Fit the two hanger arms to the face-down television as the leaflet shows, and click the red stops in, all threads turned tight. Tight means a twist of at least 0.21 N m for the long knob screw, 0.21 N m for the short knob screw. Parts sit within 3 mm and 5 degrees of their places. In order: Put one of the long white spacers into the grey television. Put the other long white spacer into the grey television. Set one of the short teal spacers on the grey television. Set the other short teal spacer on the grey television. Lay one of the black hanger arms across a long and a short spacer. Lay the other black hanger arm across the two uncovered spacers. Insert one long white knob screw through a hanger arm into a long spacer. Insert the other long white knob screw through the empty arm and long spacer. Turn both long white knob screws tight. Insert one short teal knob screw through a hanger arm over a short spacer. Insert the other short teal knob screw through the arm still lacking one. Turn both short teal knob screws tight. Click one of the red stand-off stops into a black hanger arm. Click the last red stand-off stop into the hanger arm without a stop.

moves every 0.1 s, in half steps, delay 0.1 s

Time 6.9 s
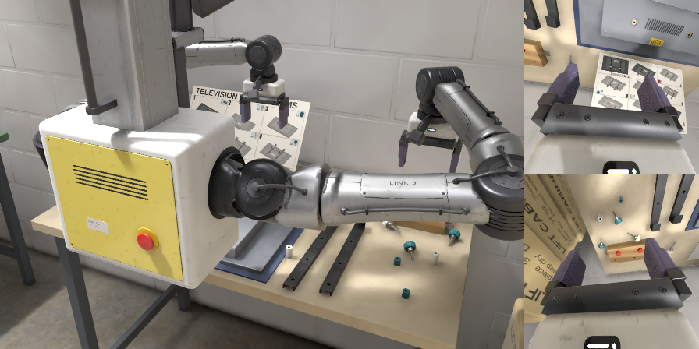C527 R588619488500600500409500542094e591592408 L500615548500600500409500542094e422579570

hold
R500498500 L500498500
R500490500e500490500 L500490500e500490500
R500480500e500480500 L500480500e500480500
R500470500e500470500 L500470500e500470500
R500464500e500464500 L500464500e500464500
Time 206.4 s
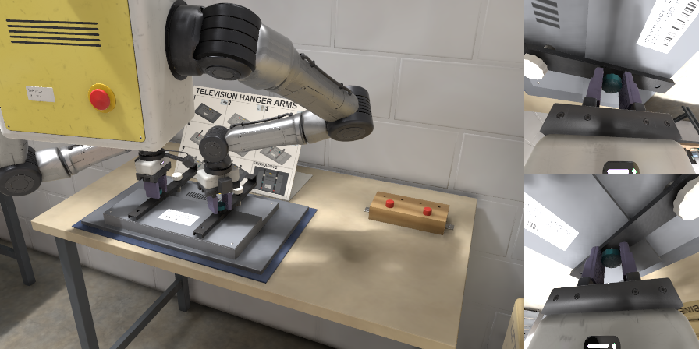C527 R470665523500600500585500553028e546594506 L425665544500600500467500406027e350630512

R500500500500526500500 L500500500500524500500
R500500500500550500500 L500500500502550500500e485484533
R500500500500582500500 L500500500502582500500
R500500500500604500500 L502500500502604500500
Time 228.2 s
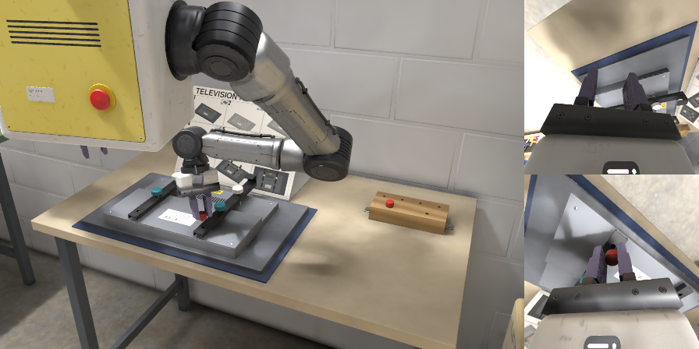C527 R462660503511595472407500463020e535614494 L376647573501600500585500553041e310558551

R502516498
R500512502
R500512500
R500508500
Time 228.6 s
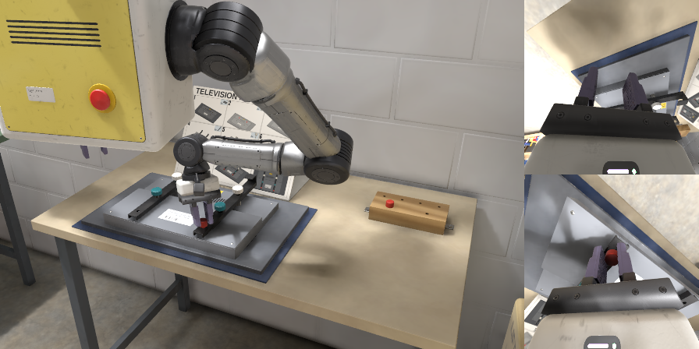C527 R462664503511595472407500463020e535614493 L376647573501600500585500553041e310558551

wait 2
R500500500
hold
R500506500
R500510500
R500514500
R500520500
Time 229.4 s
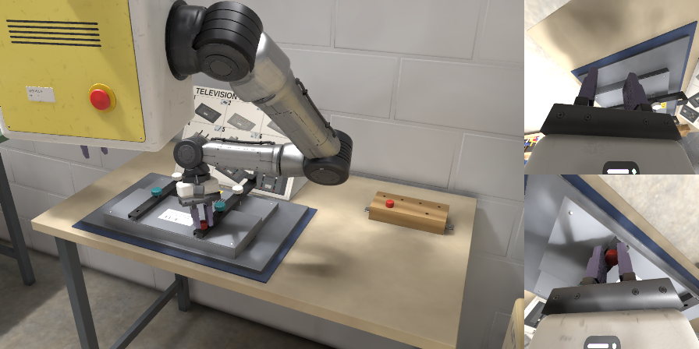C527 R462665502511595472407500463020e535614493 L376647573501600500585500553041e310558551

R500522500
R500526500502502500500
hold
hold
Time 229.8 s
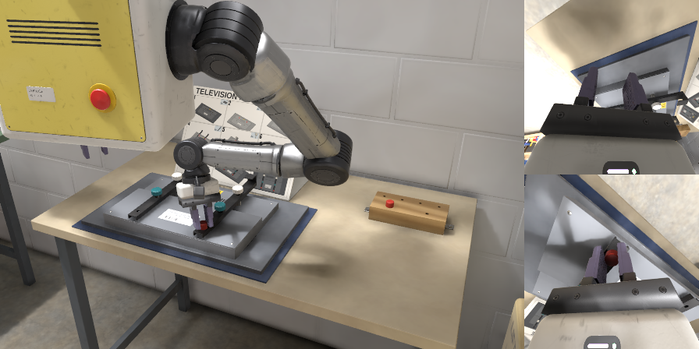C527 R462665502511595472407500463020e534615492 L376648573501600500585500553041e310558551

R500516500
R500508500
R500502500
R500496500
hold
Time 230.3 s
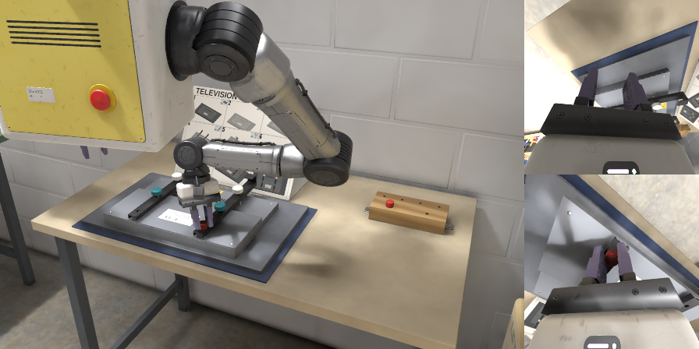C527 R462665502511595472407500463020e535615492 L376648573501600499585500553041e309559551

R500494500
hold
hold
R500500500
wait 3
R500500500500500500516
hold
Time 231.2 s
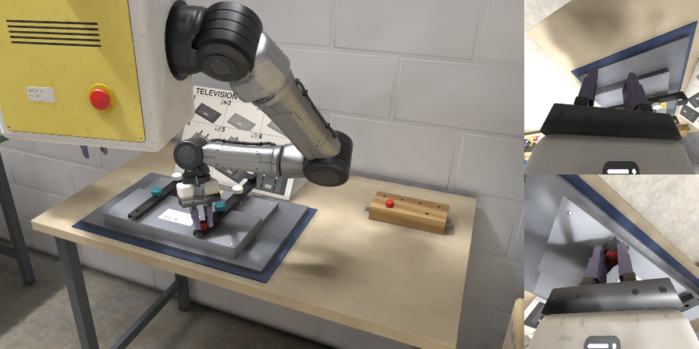C527 R462665502511596473407500463020e535615492 L376647573501600500585500553041e310558551

hold
hold
hold
hold
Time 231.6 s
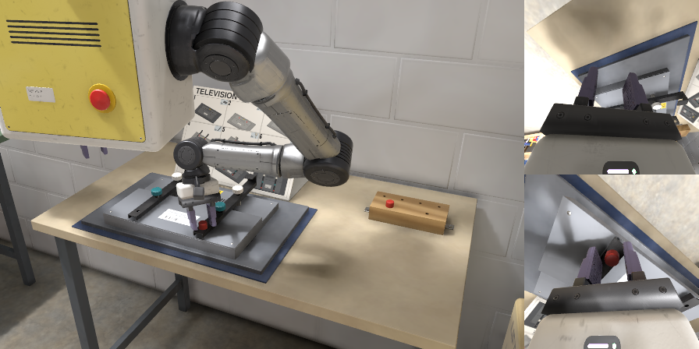C527 R462665502511596473407500463036e535615492 L376647573501600500585500553041e310558551

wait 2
R506478500500500500506
R516456505
R547458516
R578470524
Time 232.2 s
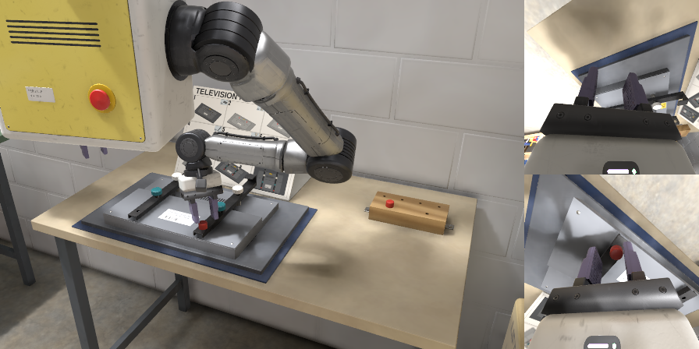C527 R466659504511596473407500463038e539611492 L376647573501600500585500553041e310558551

R598484530
R602494530
R602498532
R602500532
